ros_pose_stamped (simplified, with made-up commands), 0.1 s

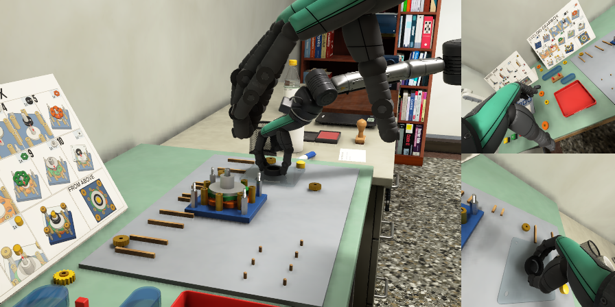R 553 -422 35, 0 0 -100, 89 -46 0, 37, tips 15 20 124, 24 73 125, 6 72 125, -10 41 58, -22 41 53. L 423 292 307, 0 0 -100, -100 0 0, 96, tips 15 12 123, 21 -106 124, 4 -106 125, -13 -107 122, -28 -104 102. Base. Camera 401 732 408, 21 -94 -28, -98 -22 1
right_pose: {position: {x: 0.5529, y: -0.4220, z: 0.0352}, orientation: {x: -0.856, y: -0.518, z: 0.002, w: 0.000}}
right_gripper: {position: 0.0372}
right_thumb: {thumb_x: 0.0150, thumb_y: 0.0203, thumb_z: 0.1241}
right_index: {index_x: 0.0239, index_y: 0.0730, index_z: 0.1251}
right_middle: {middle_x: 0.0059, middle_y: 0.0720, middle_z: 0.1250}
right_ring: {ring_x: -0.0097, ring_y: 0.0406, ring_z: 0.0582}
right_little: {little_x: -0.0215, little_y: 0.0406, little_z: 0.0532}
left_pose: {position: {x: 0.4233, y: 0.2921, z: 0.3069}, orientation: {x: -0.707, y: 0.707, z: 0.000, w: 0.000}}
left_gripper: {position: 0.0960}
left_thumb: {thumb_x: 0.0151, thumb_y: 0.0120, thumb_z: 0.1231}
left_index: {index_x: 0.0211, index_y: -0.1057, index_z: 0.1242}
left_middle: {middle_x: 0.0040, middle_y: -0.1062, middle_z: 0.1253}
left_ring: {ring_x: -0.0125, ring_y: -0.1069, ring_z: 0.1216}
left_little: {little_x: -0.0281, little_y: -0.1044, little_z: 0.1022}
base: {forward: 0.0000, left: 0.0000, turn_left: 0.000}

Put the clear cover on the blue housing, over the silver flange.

right_pose: {position: {x: 0.5519, y: -0.4213, z: 0.0688}, orientation: {x: -0.856, y: -0.517, z: 0.002, w: 0.000}}
right_gripper: {position: 0.0225}
right_thumb: {thumb_x: 0.0177, thumb_y: 0.0454, thumb_z: 0.1173}
right_index: {index_x: 0.0225, index_y: 0.0596, index_z: 0.1221}
right_middle: {middle_x: 0.0058, middle_y: 0.0603, middle_z: 0.1212}
right_ring: {ring_x: -0.0097, ring_y: 0.0416, ring_z: 0.0562}
right_little: {little_x: -0.0215, little_y: 0.0416, little_z: 0.0512}
left_pose: {position: {x: 0.4230, y: 0.2924, z: 0.3070}, orientation: {x: -0.707, y: 0.707, z: 0.000, w: 0.000}}
base: {forward: 0.0000, left: -0.0001, turn_left: 0.000}
